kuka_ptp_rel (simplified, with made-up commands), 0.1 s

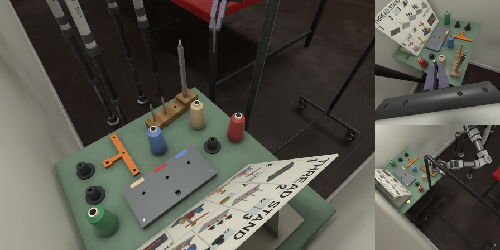R joints -60 75 67 106 80 75 23, 774 -46 1069, 28 -66 -70, -91 -40 2, 6. Torso joints 672. Base. Camera 1135 -504 1379, -46 41 -79, 72 69 -7

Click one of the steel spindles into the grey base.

PTP_REL {A1 3.15, A2 -0.34, A3 -0.08, A4 -2.22, A5 -0.22, A6 -1.49, A7 1.47}
GRIP(0.0)
